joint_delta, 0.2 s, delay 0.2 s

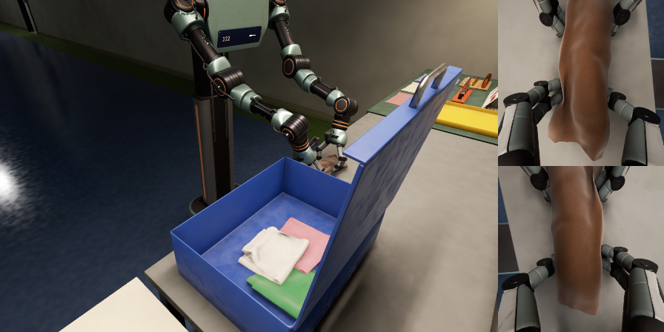R joints 38 -9 42 16 -74 1, 614 -58 841, 8 39 -92, 100 -1 8, 58, tips 0 -40 145, 12 36 147, -12 34 147. L joints 38 -10 42 15 -73 2, 614 46 842, 8 -39 -92, -100 -1 -9, 60, tips 0 41 146, 12 -37 147, -12 -35 147. Torso joints 823. Base. Camera 1163 -826 1458, -64 55 -54, 65 76 0

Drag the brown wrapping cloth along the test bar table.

R480498532496498504486t500508500i500492500m500493500 L481497530493500501486t500493500i500508500m500508500 B500500500
